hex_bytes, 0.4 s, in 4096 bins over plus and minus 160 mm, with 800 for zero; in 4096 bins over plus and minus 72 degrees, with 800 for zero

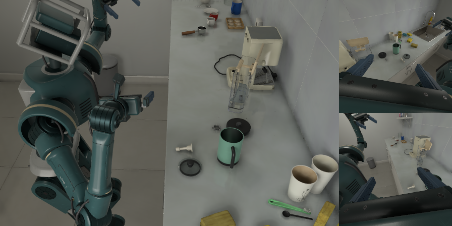R -108 573 813, 22 31 92, 97 -17 -18, 110. L -172 494 1322, 70 41 -59, -70 21 -68, 110. Base. Camera 986, 1 62 79, 100 -1 0

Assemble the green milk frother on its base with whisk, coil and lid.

800800800800800800000800800800800800800000B1B97681E
